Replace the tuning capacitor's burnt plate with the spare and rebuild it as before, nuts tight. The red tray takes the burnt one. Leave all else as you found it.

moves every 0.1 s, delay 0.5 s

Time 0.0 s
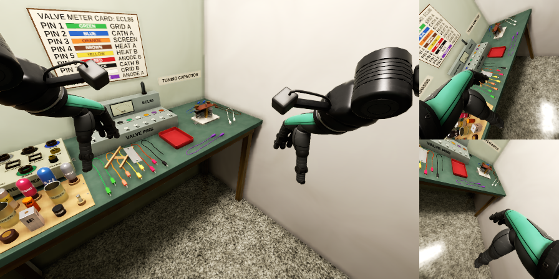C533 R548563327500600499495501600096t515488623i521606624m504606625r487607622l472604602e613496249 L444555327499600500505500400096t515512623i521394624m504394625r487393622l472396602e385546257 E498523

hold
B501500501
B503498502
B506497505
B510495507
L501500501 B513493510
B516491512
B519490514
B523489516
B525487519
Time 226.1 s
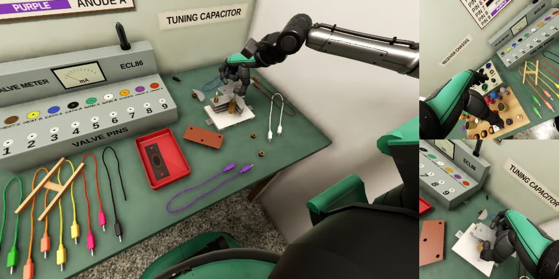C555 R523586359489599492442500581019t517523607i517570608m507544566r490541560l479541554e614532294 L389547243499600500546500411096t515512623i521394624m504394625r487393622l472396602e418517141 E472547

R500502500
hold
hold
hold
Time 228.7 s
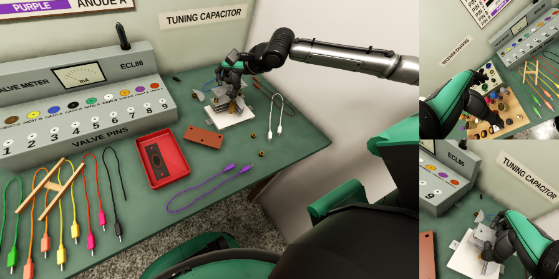C555 R519592363485599496452496588019t515523607i517570608m507544566r490542559l479541554e611533299 L389548243499600500546500411096t515512623i521394624m504394625r487393622l472396602e418517141 E472547

hold
R500500499501503501500m500501498r500501498l500501498
R500499499501505501500
R500499499500504500500
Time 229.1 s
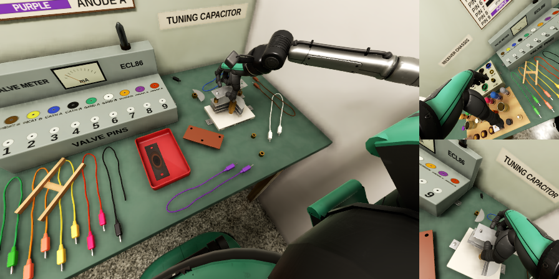C555 R519593363485599496452496588019t515523607i517570608m507544566r490542559l479541554e611534299 L389548243499600500546500411096t515512623i521394624m504394625r487393622l472396602e418517141 E472547

R500499500500502500500
hold
hold
hold
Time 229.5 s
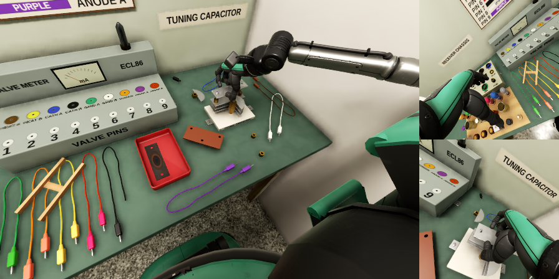C555 R519594363484599497454495589019t516523607i517570608m507545564r490543557l478542552e611534299 L389547243499600500546500411096t515512623i521394624m504394625r487393622l472396602e418517141 E472547

R500503500498500499500
R500506500496500497500
R500508500
R500508501t501502499i501495498
R500509500
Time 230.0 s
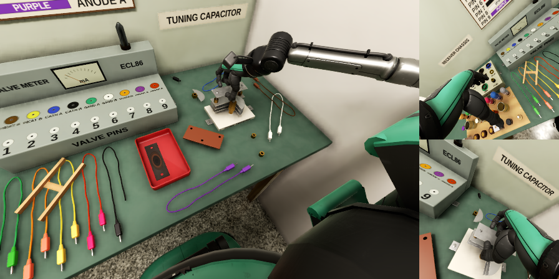C555 R519593363484599498457495590020t516523607i517570608m507545564r490543557l478542552e611534299 L389547243499600500546500411096t515512623i521394624m504394625r487393622l472396602e418517141 E472547

R500509500m500499501r500499501l500499501
R500507500
R500504500
hold
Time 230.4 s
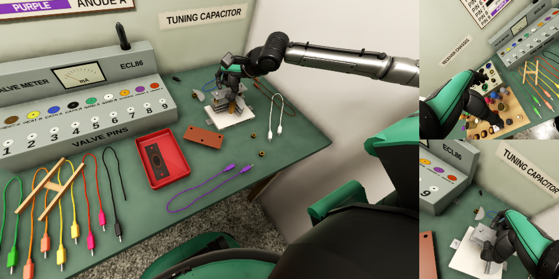C555 R520596363487599494456500590020t516523607i517570608m507545564r490543557l478542552e610534300 L389548243499600500546500411096t515512623i521394624m504394625r487393622l472396602e418517141 E472547

hold
hold
R500500500t500501499i500498499
R500501500t501500500i500499500
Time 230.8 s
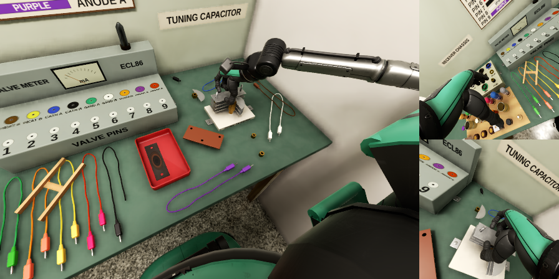C555 R519599363487599494456500590019t517522607i518570608m507544565r490542558l478541552e609535301 L389547243499600500546500411096t515512623i521394624m504394625r487393622l472396602e418517141 E472547

R500500500t500499500i500501500
Rt500498500i500502500
Rt499497500i500503500
Rt499496500i499505500m500500502r500499502l500500501
Ri499505500m500499505l501498503
Rt500498500m500500506r500497504l501498503
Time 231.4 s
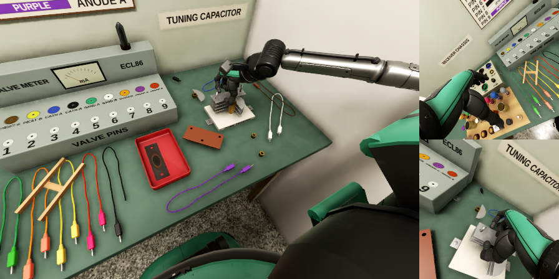C555 R519599363487599494456500590019t517523607i517570608m507544565r490542558l478541553e609535301 L389547243499600500546500411096t515512623i521394624m504394625r487393622l472396602e418517141 E472547

Rm500500506l501498503
R500497500m500500504r500500502l501499502
R500493500r500500502l500500502
R500487500m500500501l500500502
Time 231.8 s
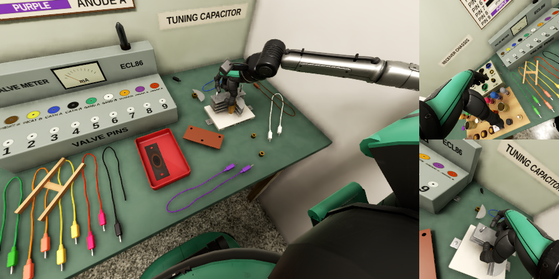C555 R519599363487599494456500590024t516519607i517573608m507544565r490541558l478541553e609535301 L389548243499600500546500411096t515512623i521394624m504394625r487393622l472396602e418517141 E472547

R500480500m500500501r500500502
R500477500l500500502
R500479499
R500484499r500501501l500501501
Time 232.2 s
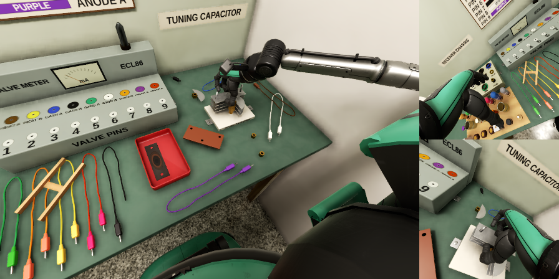C555 R519599363487599494457500590027t516517607i517577608m507543573r491539562l479538556e609535301 L389548243499600500546500411096t515512623i521394624m504394625r487393622l472396602e418517141 E472547

R500489500
R500494500r499501501
hold
hold
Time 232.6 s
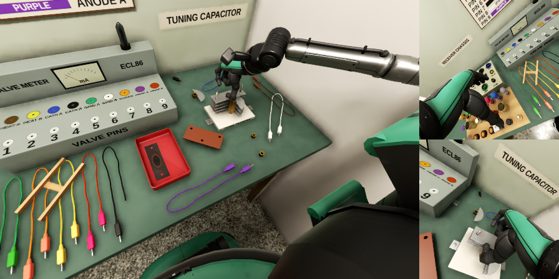C555 R519592363487599494457499590027t516517607i517577608m507543574r491539564l479538559e610534300 L389547243499600500546500411096t515512623i521394624m504394625r487393622l472396602e418517141 E472547

hold
Rt500499501i500501502m500500501
Rt501495508i500507510m499501512
Rt502486515i502518516m498512533
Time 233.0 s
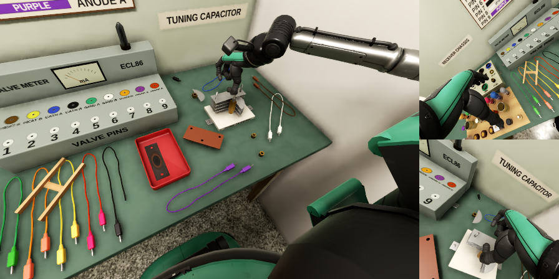C555 R519587363487599494456500590027t516517607i517577608m507543574r490540565l479539560e610533299 L389548243499600500546500411096t515512623i521394624m504394625r487393622l472396602e418517141 E472547

Rt499477515i503521514m499542547
Rt499477508i507519505m500555537
Ri506510500m502549517
Rt499493499i504505499m502528502
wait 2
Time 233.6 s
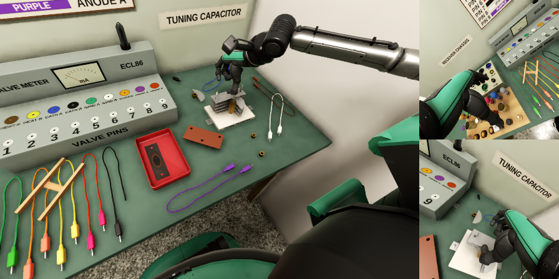C555 R519587363487599494456500590038t517512615i516586619m506544589r490540566l478539560e610533299 L389548243499600500546500411096t515512623i521394624m504394625r487393622l472396602e418517141 E472547

Rm500501500
hold
hold
hold
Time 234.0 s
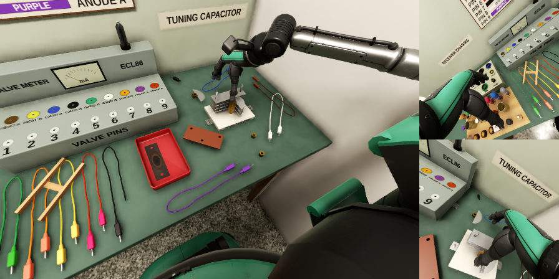C555 R519587363487599494456500590096t516489623i523606624m506603626r490540566l478539560e610533299 L389548243499600500546500411096t515512623i521394624m504394625r487393622l472396602e418517141 E472547

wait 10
R500498501t500508501i500494501m500496500
R500496502500499500500t500514501i500488501m500491500
R499493504t500516501i500486501m500488500
R498492506500498500500t500514500i500488500m500488500
R495492511500497500500t500514500i500488500m500488500
R492494516501496500500t499514500i500488500m500488500e491497511
R488497521501494500500t500514500i500488500m500488500
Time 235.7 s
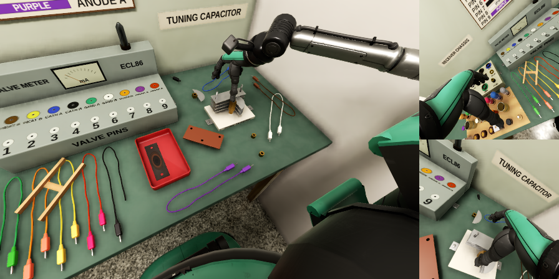C555 R519587363487599494456500590096t515492624i524602625m507604625r490540566l478539560e610533300 L389547243499600500546500411096t515512623i521394624m504394625r487393622l472396602e418517141 E472547

R485500523501493499500t500511500i500488500m500488500
R482505521501492499500t500509500i500488500m500488500
R479508519502492500500t500507500i500490500m500488500
R477511515502493500500t500502500m500493500
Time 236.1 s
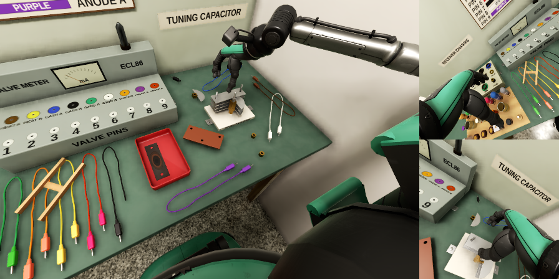C555 R518584367487599494453500588061t515511624i524585625m507589625r490540566l478539560e609533301 L389547243499600500546500411096t515512623i521394624m504394625r487393622l472396602e418517141 E472547

R476514511501493500500t500502500i500497500m500495500
R476517507501493500500i500498499m500499499
R477520504501494500500t500506499i500496499m500497499r500500498l501500498
R480521502502495500500t500499500i500499500m500499500r500500501l501500500
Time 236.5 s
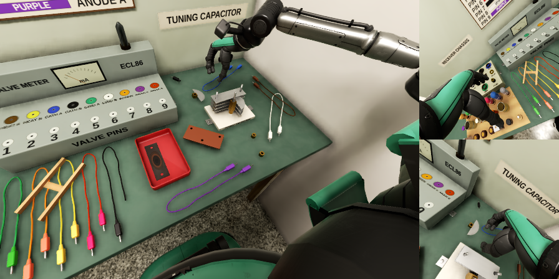C555 R512585375489599494445499583032t515525624i524570626m507573625r490540566l478539560e602533308 L389547243499600500546500411096t515512623i521394624m504394625r487393622l472396602e418517141 E472547

R484522500501496500500t500503499i500499500m500498500r501500500
R488520500501497500500t500499501i500502501r500500501l500500501
R491519499m500499500
R494516499501499500500
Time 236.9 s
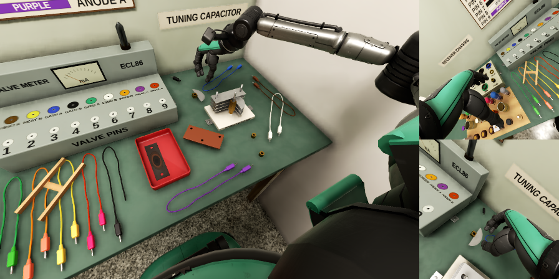C555 R502591379489599494436498577024t515527624i524565625m506567625r490540566l478539560e594535314 L389547243499600500546500411096t515512623i521394624m504394625r487393622l472396602e418517141 E472547

R497514499
R499509500
R499507500
R499505500
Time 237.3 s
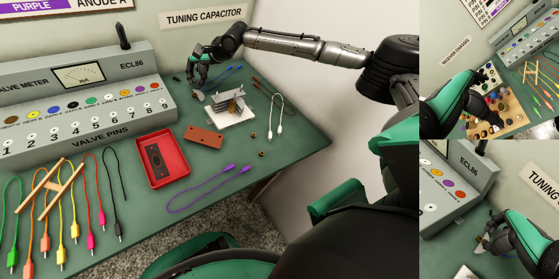C555 R496599379490599494432497574020t515529624i524564625m506565625r490540566l479539560e588538317 L389547243499600500546500411096t515512623i521394624m504394625r487393622l472396602e418517141 E472547

R500504500
R500502500
hold
hold
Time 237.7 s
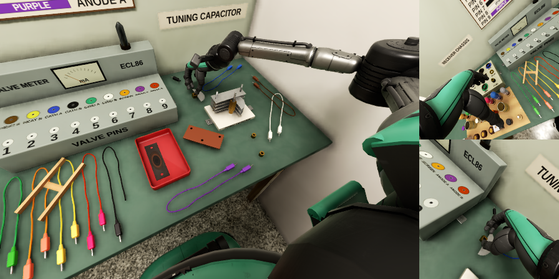C555 R494604379490599495432497573021t515529625i524565626m506565625r490540566l479539560e586540318 L389547243499600500546500411096t515512623i521394624m504394625r487393622l472396602e418517141 E472547

hold
R500502500500499500500e499497501
R500506500500498500500
R500509500500497500500
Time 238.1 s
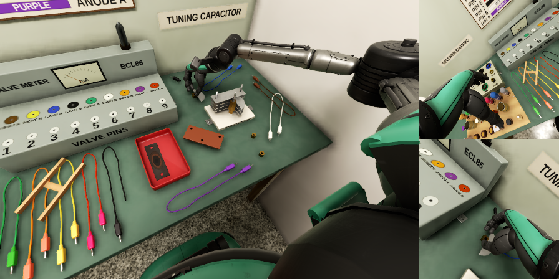C555 R494606379490599495432497573021t515529625i524565626m506565625r490540566l479539560e586541318 L389547243499600500546500411096t515512623i521394624m504394625r487393622l472396602e418517141 E472547

R500510500500497500500t500504500i500496500m500498501
R500509500t500506500i500494500m500496501
R500506500500498500500t500506500i500493500m500495500
R500503500t500506499i500493499m500494499
Ri500493499m500496499
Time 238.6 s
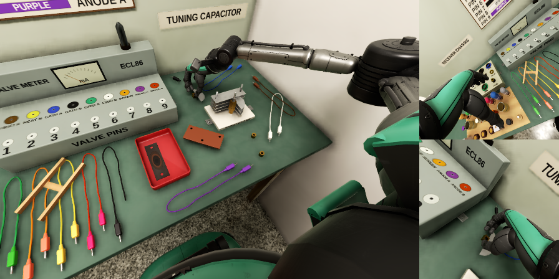C555 R494607379490599495431497572021t515529625i524565626m506565625r490540566l479539560e585540319 L389547243499600500546500411096t515512623i521394624m504394625r487393622l472396602e418517141 E472547

Rt500501500i500494500m500499500
Ri500495500
Rt500504499i500500499m500497499
Rt500509497i499499498m499495498r500500499l500500499
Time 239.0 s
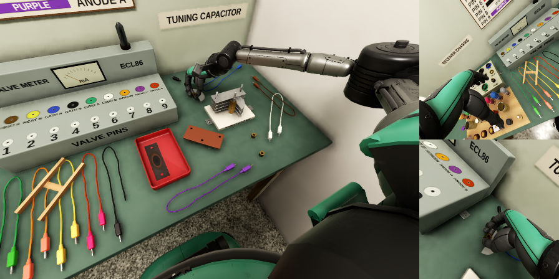C555 R494611379490599494428497570011t515534625i524559626m507561626r490540566l479539560e585542319 L389547243499600500546500411096t515512623i521394624m504394625r487393622l472396602e418517141 E472547

Rt501513495i499498498m499493497r500500497l501500497
Rt501513496i499497499m499492497
Rt500511496i499497499m500491496r500500497
Rr500500497l501500498
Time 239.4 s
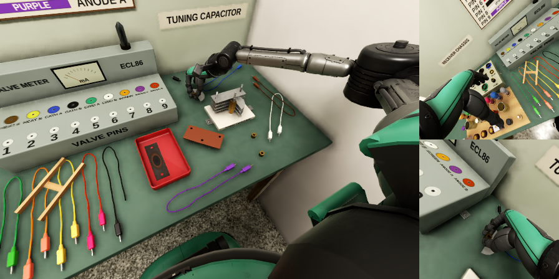C555 R494611379490599494428497570008t515534625i524552626m507561626r490540566l479539560e585542319 L389547243499600500546500411096t515512623i521394624m504394625r487393622l472396602e418517141 E472547

Rt499509497i500498499m500492496l500500498
Rt499507498i500499500m500493497r500500497l500500498
Rr500501497l500500498
Rl500501498
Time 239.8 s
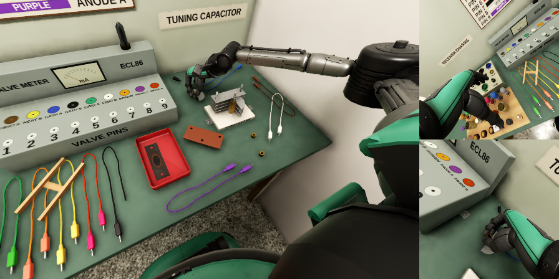C555 R494611379490599494428497570004t516537624i523551624m506561626r490540563l479539557e585542319 L389547243499600500546500411096t515512623i521394624m504394625r487393622l472396602e418517141 E472547

R500499500r500501498l500501498
R500495500
R500489500t499508498r500501498l500501498
R501479499
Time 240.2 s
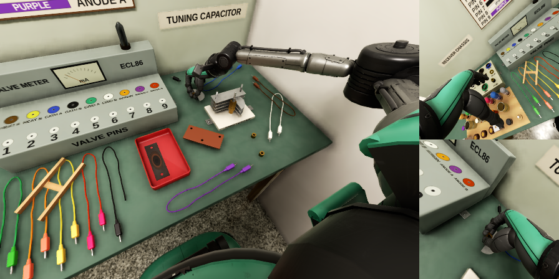C555 R494611379490599494428497570004t516536624i523551624m506561626r490540560l479539555e585542319 L389547243499600500546500411096t515512623i521394624m504394625r487393622l472396602e418517141 E472547

R504470497500500499500
R510461493501500498500r499502499l500501499
R517456488502499497500
R526457483503499496500t499509497m499492497
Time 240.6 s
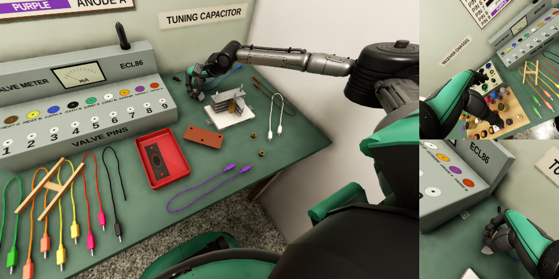C555 R494610379490599494428497570005t516536624i523551624m507561626r490541558l478540552e585542319 L389547243499600500546500411096t515512623i521394624m504394625r487393622l472396602e418517141 E472547

R533463478503499494500t499510496
R538472474504499493500t499512496i499498499m500491496
R541480472504498493500t499511496m500491496
R541488471504498493500m500490496
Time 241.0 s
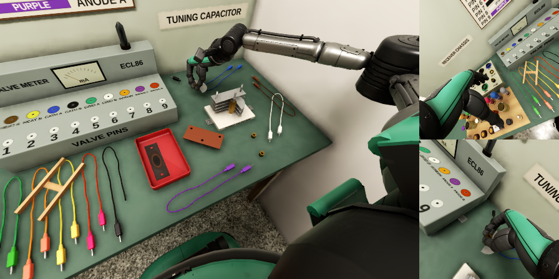C555 R497597377492600496428497570005t516536624i523551624m507561626r490543556l478542551e588538317 L389547243499600500546500411096t515512623i521394624m504394625r487393622l472396602e418517141 E472547

R539494473504498494500i500498499
R531501478503499495500
R523505484502499496500
R513507491501499497500
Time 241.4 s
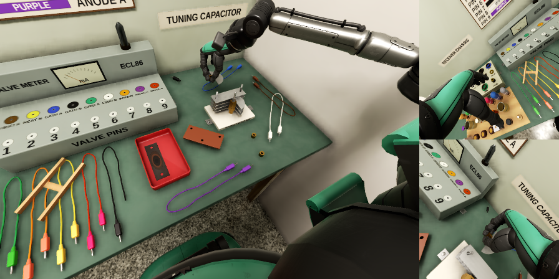C555 R511584369500600502427499568004t516537624i523551624m506561626r489543556l478542551e600533309 L389547243499600500546500411096t515512623i521394624m504394625r487393622l472396602e418517141 E472547

R506506496
R502504499
hold
hold
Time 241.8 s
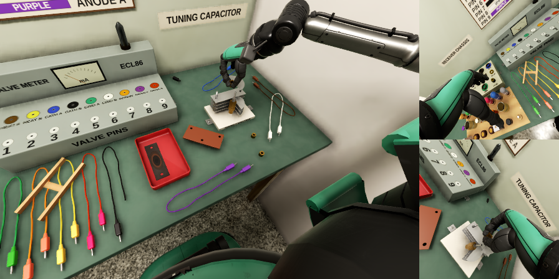C555 R525582359507599507426500567004t515537624i523550624m507561626r489543556l478542551e612531297 L389547243499600500546500411096t515512623i521394624m504394625r487393622l472396602e418517141 E472547

hold
R501501499499500504500
R502503498499500509500
R503504498499500508500
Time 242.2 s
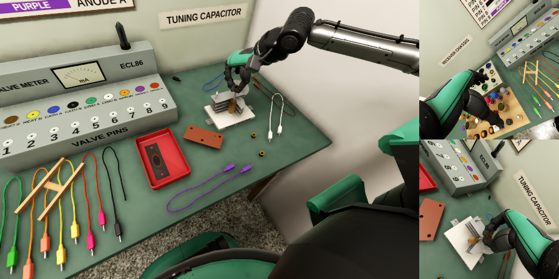C555 R528584358508599508425501566004t515537624i523550624m507561626r489543556l478542551e615531293 L389547243499600500546500411096t515512623i521394624m504394625r487393622l472396602e418517141 E472547

R502504499
R500504500
R499505500
R500507500
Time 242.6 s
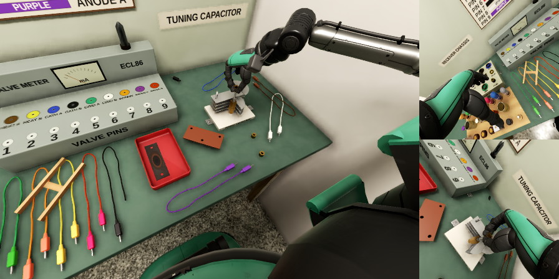C555 R528584358505600507425499566004t515537624i523550624m507561626r489543556l478542551e615531293 L389547243499600500546500411096t515512623i521394624m504394625r487393622l472396602e418517141 E472547

R500510500
R501511500
R500510499
R500507500
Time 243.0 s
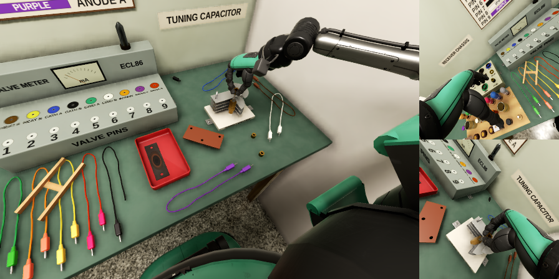C555 R528586357500600507425495566004t515537624i523550624m507561626r489543556l478542551e617531290 L389547243499600500546500411096t515512623i521394624m504394625r487393622l472396602e418517141 E472547

R499506500t498510497
R500505500
R500504500
R500503500
